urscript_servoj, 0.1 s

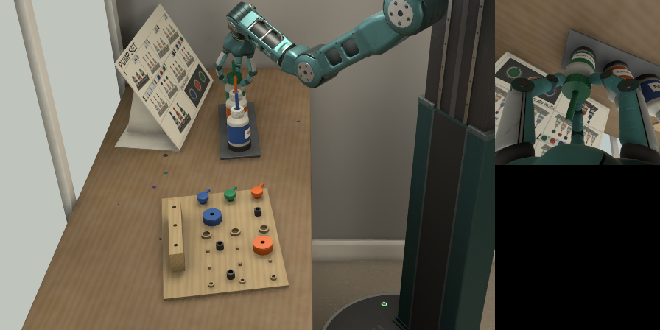R joints 74 44 67 -29 -76 -124, 199 -594 126, 11 -17 -98, 62 78 -7, 44, tips 0 -31 151, 26 15 151, -27 15 152. Torso joints 733. Base. Camera 1084 1072 1094, -40 -73 -56, -86 51 -5
servoj([1.2998, 0.7661, 1.1707, -0.5113, -1.3348, -2.1666])
rq_move(178)
set_thumb([0.000, -0.031, 0.151])
set_index([0.026, 0.015, 0.151])
set_middle([-0.027, 0.015, 0.152])
set_torso([0.733])
set_base([0.000, 0.000, 0.0000])

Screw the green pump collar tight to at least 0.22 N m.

servoj([1.3911, 0.7376, 1.2278, -0.1080, -1.1884, -2.7293])
rq_move(180)
set_thumb([0.000, -0.029, 0.151])
set_index([0.025, 0.015, 0.151])
